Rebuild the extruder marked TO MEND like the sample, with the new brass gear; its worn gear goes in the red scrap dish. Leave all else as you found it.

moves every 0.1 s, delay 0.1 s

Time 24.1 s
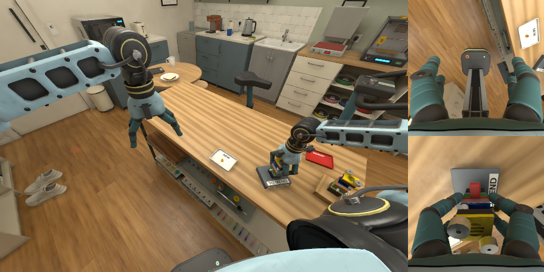C545 R580631330500600500514500401036t519473631i519525631m481526631r481473631e616537275 L463574324500600500593500535112t519566631i519434631m481434631r481566631e411531269

Rm500456474
Rt499525489i500460477m500457476
R495497500500504500500t499512495i500468483m500465482r500539481
R494496501500508499500t499505499i500491497m500472489r500530488
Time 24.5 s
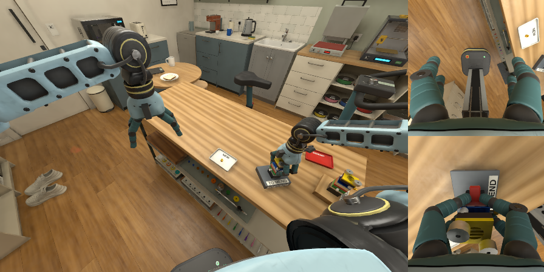C545 R580631330499600499513499401011t519485627i519512627m481525630r481473631e615536275 L463574324500600500593500535112t519566631i519434631m481434631r481566631e410531269

R492496502500513499500t499500501i500500501m500481494r500521493
R491496503501516499500t499494502i500509503m500490498r500511497
R490497505501519499500t500493502i500510503m500492498r500509498
R489497506501521500500t500493502i500506501m500493498r500505499
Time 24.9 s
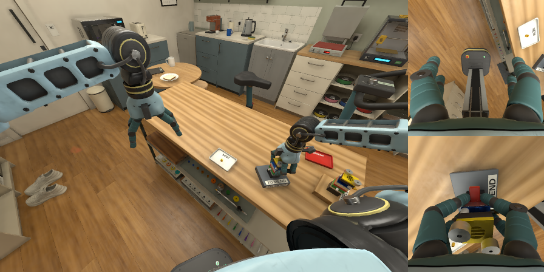C545 R579631331500600499499499400019t518481629i519516629m481530631r481476630e615538276 L463574324500600500593500535112t519566631i519434631m481434631r481566631e410531269

R488497506500523500500t500497501i500503500m500489498r500506499
R487498507500525500500t500504499i500495498m500480495r500511497
R489498508500526500500t500511496i500486494m500470491r500520493
R491498508501526500500t500512496i500484493m500467489r500522491
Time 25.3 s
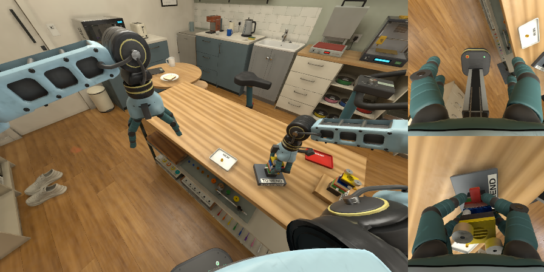C545 R577631333500600499474499403016t519482628i519515628m481532631r481479630e615540278 L463574324500600500593500536112t519566631i519434631m481434631r481566631e411531270

R491498510501526500500t500506498i500488495m500470491r500519493
R491498511501526500500t500501500i500495498m500474493r500514495
R491498512500526499500t500499500i500499499m500477494r500511496
R492499511500526499500t500498501i500501500m500479496r500508498
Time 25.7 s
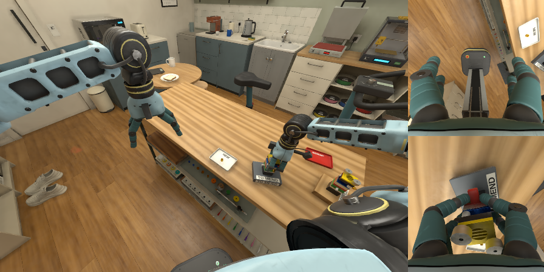C545 R575631335500600500451499413015t518483628i519514628m481533631r481479630e615543280 L463574325500600500593500536112t519566631i519434631m481434631r481566631e411531270

R493499511500524499500t500498501i500501500m500480496r500507498
R494499510500523499500t500499500i500499499m500478495r500509497
R495498509500520500500t500501500
R495499509500518500500m500476495
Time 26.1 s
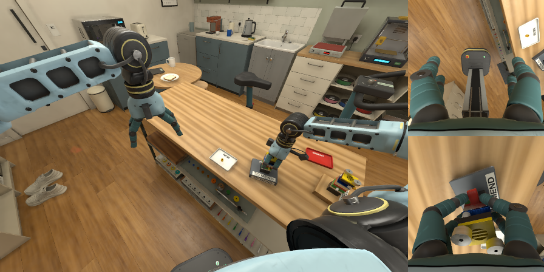C545 R573631337500600499433500426016t518481629i519513627m481535631r481479630e615546282 L463574325500600500593500536112t519566631i519434631m481434631r481566631e411531271

Rt500503499i500498499m500474494r500511496
Rt500504499i500496499m500472494r500513496
hold
R500500505500504499500
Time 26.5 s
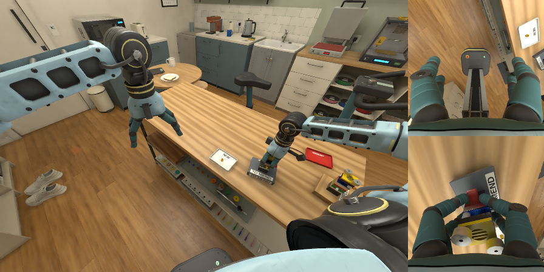C545 R572631338500600500427499432015t518482629i519513627m481534631r481480630e616547282 L463574325500600500593500535112t519566631i519434631m481434631r481566631e411531270

Rt500502499i500497499m500474494r500512496
R501499504t500501499i500499499m500476494r500510496
Rt500499500i500500499m500478495r500508497
Rm500479496
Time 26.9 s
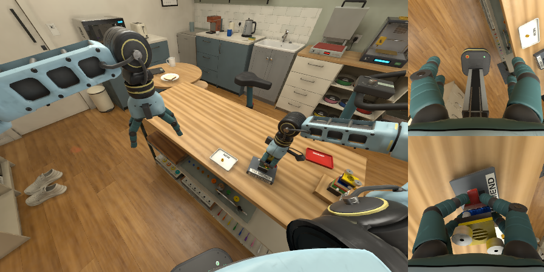C545 R572631338501600500426500432016t518481628i519514628m481534631r481479630e616548282 L463574325500600500593500536112t519566631i519434631m481434631r481566631e412531270

Rt500501500i500497498m500477495r500511496
Rt500503499i500495499m500474494r500513496
Rt500504499i500495498m500473493r500514495
hold
Rt500502500i500497499m500475494r500513496
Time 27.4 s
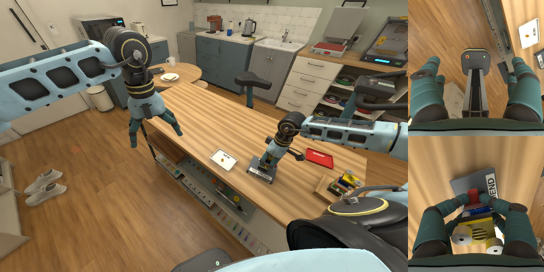C545 R572631338501600500426500433014t518482628i519513627m481533631r481479630e616548282 L464574324500600500593500535112t519566631i519434631m481434631r481566631e412531269

Rt500501500i500499500m500477495r500511497
Rt501500500i500501500m500478495r500510497
Rt500499500i500501500m500480496r500509497
Ri500503501m500482497r500507498
R500499499i500501501m500490499r500504499
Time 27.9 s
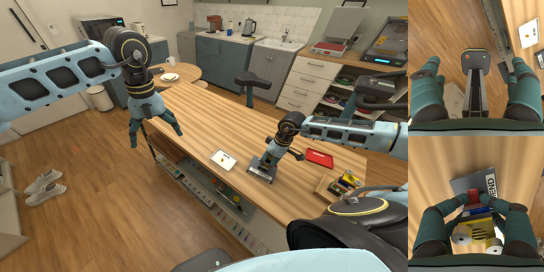C545 R572631338501600500425500433017t518481629i519514628m481532631r481478630e616548282 L464574324500600500593500535112t519566631i519434631m481434631r481566631e411531269

R499499498500500501500t500501500i500499500m500499500r500501500
R499499497501499501500t500498500i500502500m500503500r500498500
Rt500496500i500505500m500505500r500496500
R499499497t500486501i500519502m500512500r500488500
R499499497500500500500t500482502i500529502m500515500r500482500
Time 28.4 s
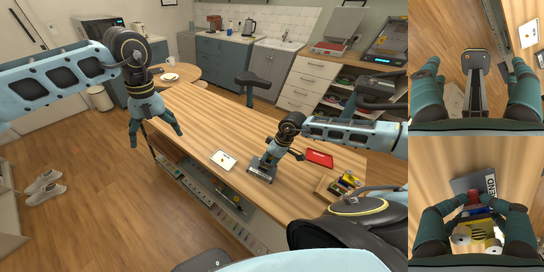C545 R572631337500600500426500433022t518478629i519516628m481536631r481474630e615547281 L463574324500600500593500535112t519566631i519434631m481434631r481566631e411531269

R499499498t500485501i500523502m500508499r500486500
Rt500491500i500513501m500500499r500492500
Rt500496501i500504501m500495500
Rt500498501
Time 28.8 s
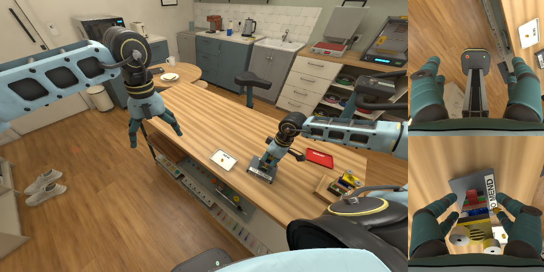C545 R572631337500600500426500433064t518460630i519541630m481545631r481459631e616547281 L463574324500600500593500535112t519566631i519434631m481434631r481566631e411531269

R498498499500498500500
R495497501500493500500
R493493501500489500500
R493487502500487500500
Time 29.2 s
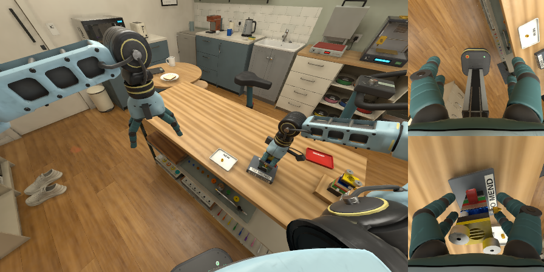C545 R571630337500600500429500430066t518459631i519541631m481541631r481459631e615548281 L463574324500600500593500535112t519566631i519434631m481434631r481566631e411531269

R494479501500489500500
R496470500
R497464499
R496463499
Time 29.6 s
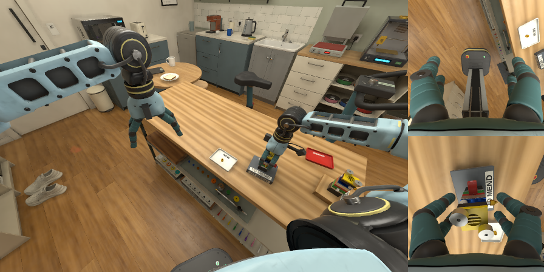C545 R570624338500600500437500423066t518459631i519541631m481541631r481459631e616546280 L463574324500600500593500535112t519566631i519434631m481434631r481566631e411531269

R493467499t500510500i500489500m500490500r500512501
R489474501t500512500i500488500m500488500r500513501
R485481502t500499500i500488500m500488500r500512500
R481488502t500500499r500503500
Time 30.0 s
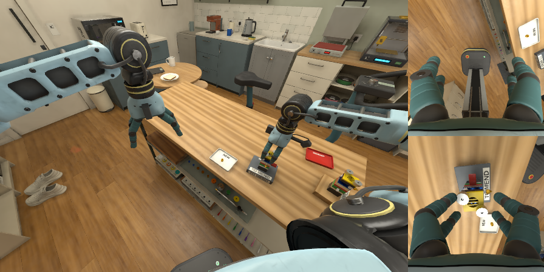C545 R567614339500600500437500422050t518466632i519532631m481533631r481468632e615546281 L463574324500600500593500535112t519566631i519434631m481434631r481566631e411531269

R481494503t500508499i500489498m500489498r500511498
R483499503t500512498i500489497m500489497r500512497
R487502502t500507500i500497500m500497500r500504500
R492503500t500504500
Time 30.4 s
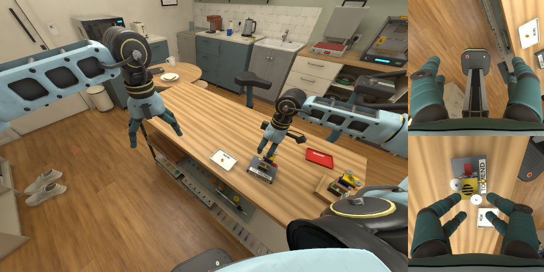C545 R562612340500600500437500422032t518473630i519521629m481522630r481479630e614553285 L463574324500600500593500535112t519566631i519434631m481434631r481566631e411531269

Rt500508499i500490498m500489498r500510498
R498501498t500519494i500472488m500472488r500527488
Rt500500501i500503501m500503501r500497501
hold
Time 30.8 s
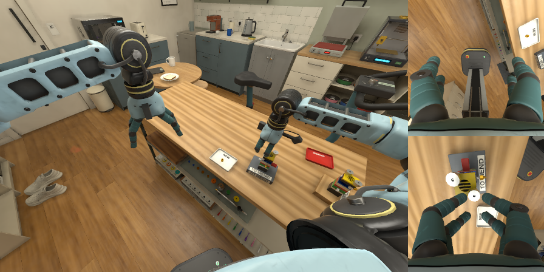C545 R560613340500600500437500422005t518486628i519507626m481507626r481493626e614554285 L463574324500600500593500535112t519566631i519434631m481434631r481566631e411531269

hold
hold
hold
R499501501
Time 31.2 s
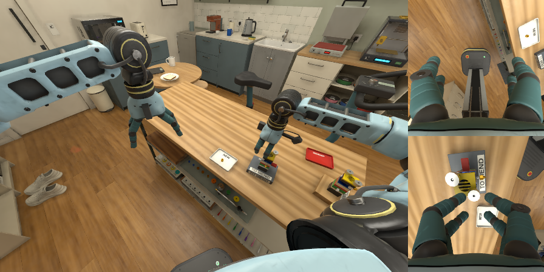C545 R560613340500600500437500422030t518476631i519523631m481523631r481477631e614554285 L463574324500600500593500536112t519566631i519434631m481434631r481566631e411531269

R499503503501500499500t500501500m500499500
R499508503m500499500
R499511501
R499510499
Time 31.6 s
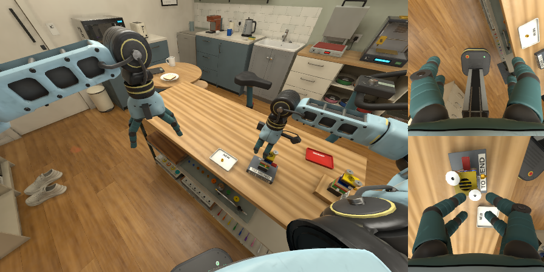C545 R560614341500600500437500422030t518477631i519523631m481523631r481477631e613556286 L463574324500600500593500535112t519566631i519434631m481434631r481566631e411531269

hold
hold
R500500499t500505500i500495500m500495500r500506500
hold
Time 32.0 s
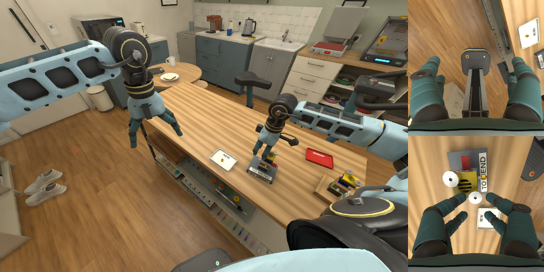C545 R560617341501600500437501422030t518477631i519523631m481523631r481477631e613557286 L463574324500600500593500535112t519566631i519434631m481434631r481566631e411531269

Rt500505500i500495500m500494500r500506500
Rt500505500i500495500m500494500r500506500
Rt500505500i500495500r500505500
Rt500503499i500496499m500496499r500504499
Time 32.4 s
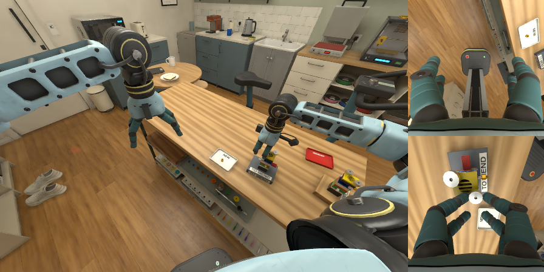C545 R560617341501600500437501422018t518483632i519517631m481516631r481484631e613557286 L463574324500600500593500536112t519566631i519434631m481434631r481566631e411531269

Rt500511495i500484493m500485493r500515493
Rt500518491i500473486m500475486r500525486
R499499498500499500500m500479488r500521488
R498498497500492500500t500518492i500474487m500484491r500516491
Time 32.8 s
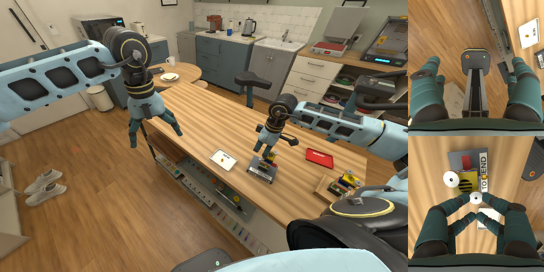C545 R560617341501600500437501422014t518485630i519516631m481505627r481495627e613557286 L463574324500600500593500535112t519566631i519434631m481434631r481566631e411531269

R497498496500484500500i500473486m500483491r500517491
R497498495500478500500t500519492i500472486
R497498494500475500500t500518492
R497499494500474500500
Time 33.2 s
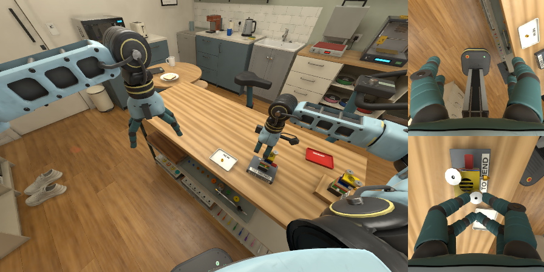C545 R560617340500600500451500413014t518485630i519515631m481505627r481495627e613556286 L463574324500600500593500535112t519566631i519434631m481434631r481566631e411530269

R498499494500474500500t500517492i500474487m500484491r500516491
R498499494500474500500t500517493i500475488m500485492r500515492
R498498494500474499500
R499498494500474499500t500516493i500476488m500486492r500514492
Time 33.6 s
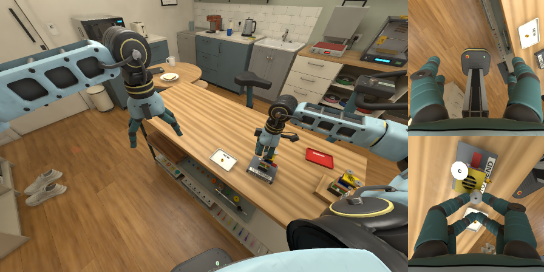C545 R559617339500600500478500402014t519485631i519515631m481505628r481495628e614555285 L463574324500600500593500536112t519566631i519434631m481434631r481566631e411531269

R499499494500474499500i500477489m500486493r500514493
R499499494500474500500t500515494m500487493r500513493
R499499494500475500500t500512496i500483493m500490495r500510495
R500498495500482500500t500504499i500494498m500497498r500503498
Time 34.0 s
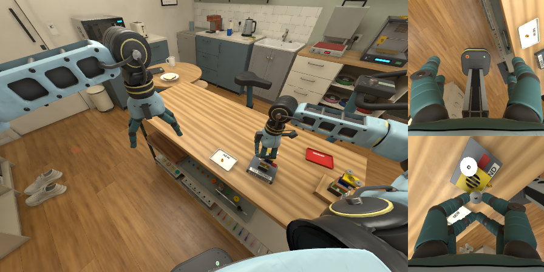C545 R559617338500600500507500400014t519485631i519515631m481505628r481494628e614554285 L463574324500600500593500536112t519566631i519434631m481434631r481566631e411531269

Rt500499500i500501500m500501500r500499500
Rt500497500i500503500m500503500r500497500
R499499498t500496500i500505500m500505500r500495500
Rt500493500i500508500m500512502r500488502
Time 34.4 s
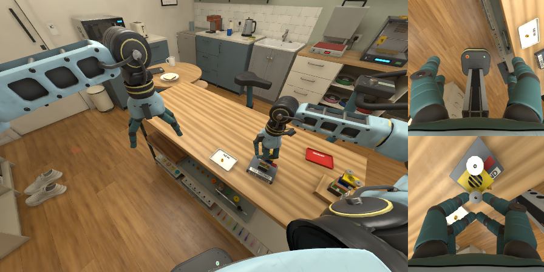C545 R559617337500600500519500402020t519482631i519518631m481508628r481492628e614553285 L463574324500600500593500535112t519566631i519434631m481434631r481566631e411531269

Rt500495500i500504500m500512503r500488503
Rt500498500i500502500m500510502r500490502
Rm500506501r500494501
Rm500504501r500496501
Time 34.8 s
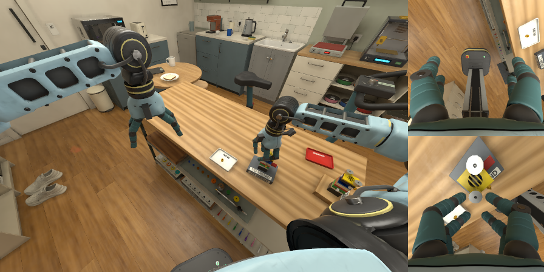C545 R559617337500600500519500402030t519477631i519523631m481520630r481480630e614553285 L463574324500600500593500535112t519566631i519434631m481434631r481566631e411531269

R500499499
R503496499500503500500
R506492499500507500500
R510490499500513500500
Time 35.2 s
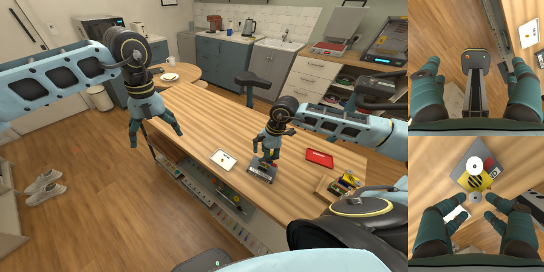C545 R560616337500600500516500401030t519477631i519523631m481522631r481477631e615552284 L463574324500600500593500535112t519566631i519434631m481434631r481566631e411531269

R513490498500518500500
R516491498500522500500
R518492498500524500500
R519493499500525500500
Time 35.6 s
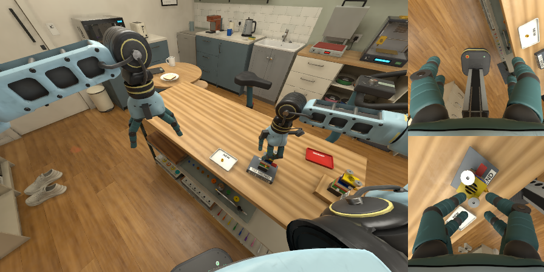C545 R565613337500600500494500400030t519477631i519523631m481522631r481477631e615546281 L463574324500600500593500535112t519566631i519434631m481434631r481566631e411531269

R519494499500525500500
R518495499500525500500e502487490
R518496498500525500500e501489491
R518498498501525500500
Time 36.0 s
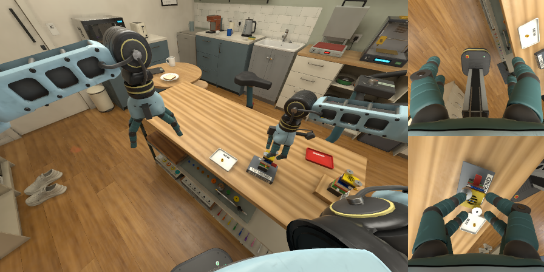C545 R571612337500600500467500406030t519477631i519523631m481522631r481477631e616541278 L463574324500600500593500535112t519566631i519434631m481434631r481566631e411531269

R519500498500524500500
R517503499500523500500
R515506499500520500500
R511511499500515500500
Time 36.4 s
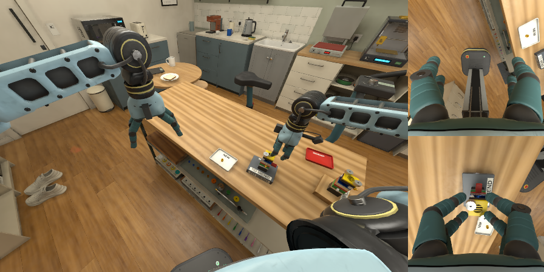C545 R576613337500600500444500417030t519477631i519523631m481523631r481477631e616537275 L463574324500600500593500535112t519566631i519434631m481434631r481566631e411531269

R507514499500509500500
R503512498500505499500
hold
hold
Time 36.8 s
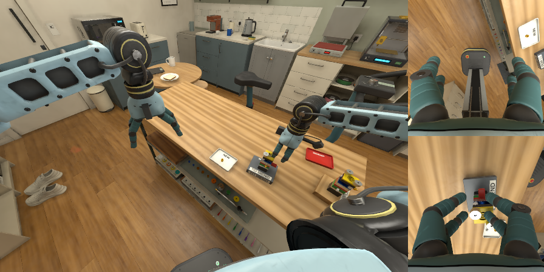C545 R578617337500600500437500422030t519477631i519523631m481523631r481477631e616537275 L463574324500600500593500535112t519566631i519434631m481434631r481566631e411531269

Rt500505500i500495500m500495500r500505500
hold
Rt500505500i500495500m500495500r500505500
Rt500505500i500495500m500495500r500505500
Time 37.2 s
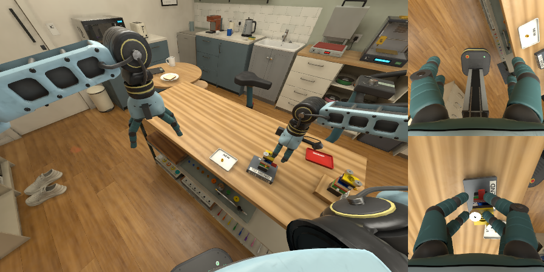C545 R578617337501600500437500422020t519482631i519519631m481518631r481481631e616537275 L463574324500600500593500535112t519566631i519434631m481434631r481566631e411531269

Rt500505500i500495500m500495500r500501500
Rt500503499i500496499m500495499r500506498
Rt500509496i500485494m500484493r500518493
Rt500515492i500476487m500474486r500528486
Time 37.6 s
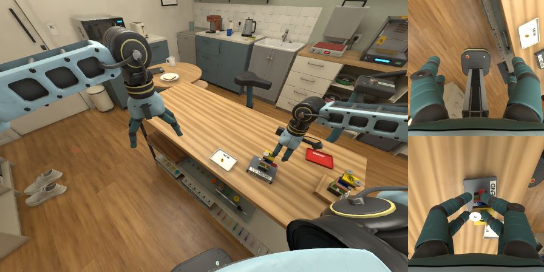C545 R578617337501600500437500422007t519488630i519512630m481515631r481483631e616537275 L463574324500600500593500535112t519566631i519434631m481434631r481566631e411531269

R500499499500499500500
R500499500500492500500t500507497i500489494m500477489r500525488
R501499501500484500500t499500500i500498499m500486494r500517493
R502499502500478500500t500493502i500508503m500495498r500507498
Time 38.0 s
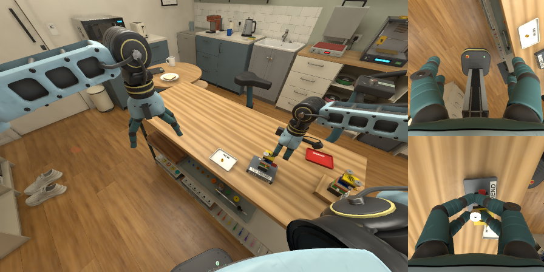C545 R578617338501600500442500418000t519493628i519504626m481514631r481484631e616538275 L463574324500600500593500535112t519566631i519434631m481434631r481566631e411531269

R502499502500475500500t500492503i500510504m500498499r500504499
R501499502500474500500t500494502i500509503
R501499503500474500500t500504498i500495497m500486494r500515494
R500499503500474500500t500515493i500479489m500473487r500528486
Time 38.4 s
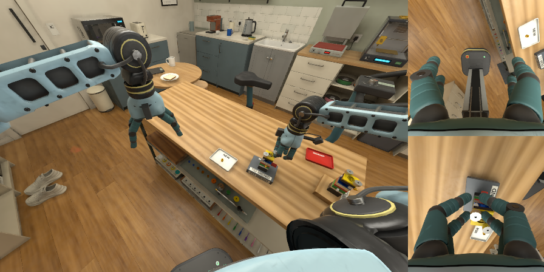C545 R579617339500600500467500406009t519487629i519512629m481515631r481483631e616538276 L463574324500600500593500536112t519566631i519434631m481434631r481566631e411531269

R500499503501473500500t500522488i500469479m500463476r500538475
R500499503501473500500i500476484
R499499503500474500500t500510495i500485491m500470483r500531483
R499498503500474500500t500503498i500494496m500479489r500522489
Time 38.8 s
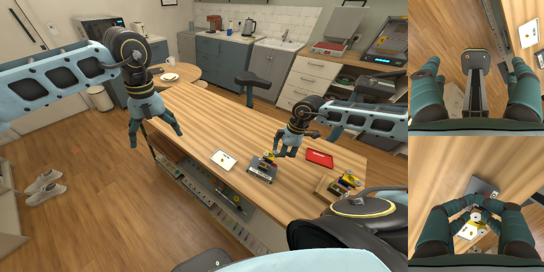C545 R579617340500600500496500400000t519493627i519503625m481514630r481484631e616540277 L463574324500600500593500535112t519566631i519434631m481434631r481566631e411531269

R499499503500475500500t500499500i500499499m500483492r500518492
R499499501500482500500t500496501i500504501m500489495r500512495
Rt500488503i500514504m500499499r500501499
Rt500484504i500520505m500507500r500494500
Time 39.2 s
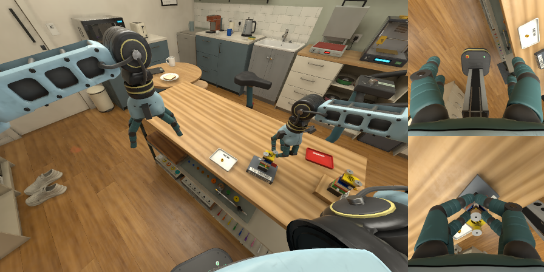C545 R579617341500600500518500402004t519487628i519508627m481516630r481483631e616541277 L463574324500600500593500535112t519566631i519434631m481434631r481566631e411531269

Rm500508500r500493500
Rm500508501r500493501
Rt500499500i500504501m500503500r500497500
R500499499m500501500r500499500
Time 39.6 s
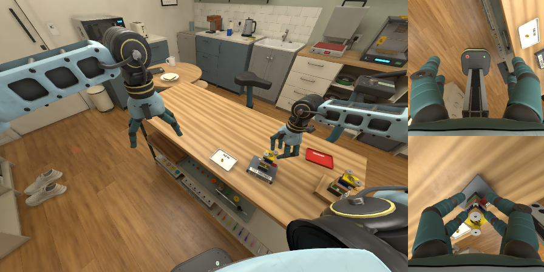C545 R579617341500600500519500402032t519475631i519524631m481523631r481477631e616541277 L463574324500600500593500535112t519566631i519434631m481434631r481566631e411531269

R498499499t500501500
R490498496i500499500
R482498494
R483498494t500501500
R488498496
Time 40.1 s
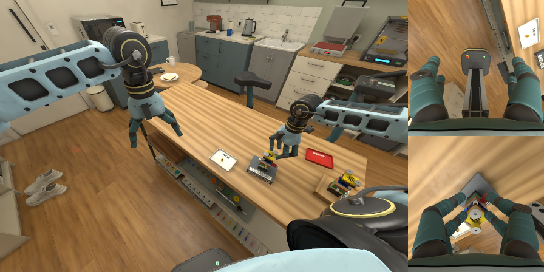C545 R576617340500600500519500402031t519476631i519524631m481523631r481477631e616542278 L463574324500600500593500535112t519566631i519434631m481434631r481566631e411531269

hold
Rt500505500i500496500m500496500r500505500
hold
Rt500505500i500496500m500496500
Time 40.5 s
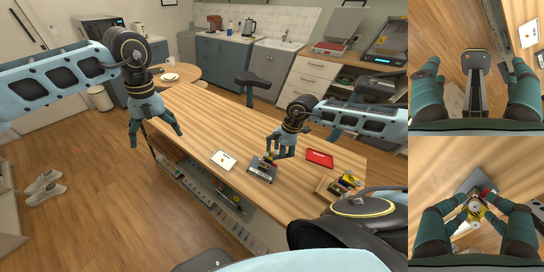C545 R574616340500600500519500402026t519479631i519522631m481522631r481479631e616542279 L463574324500600500593500536112t519566631i519434631m481434631r481566631e411531269

Rt500504500i500496500m500496500r500504500
Rt500501500i500498500m500499500r500501500
Rt500506498i500490497m500490497r500510497
Rt500501500i500498500m500498500r500502500
